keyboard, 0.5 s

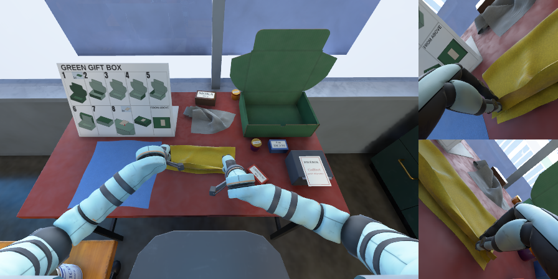R 62 636 321, -2 98 20, -9 -21 97, 0, tips 13 34 106, 14 46 106, 5 38 53. L -157 635 354, 1 100 0, 9 0 -100, 0, tips 13 -32 106, 16 -43 105, 5 -38 53. Base. Head 0 52. Camera 1464, 0 81 58, 100 0 0

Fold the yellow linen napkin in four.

R> d1 r20 w3 L> r16
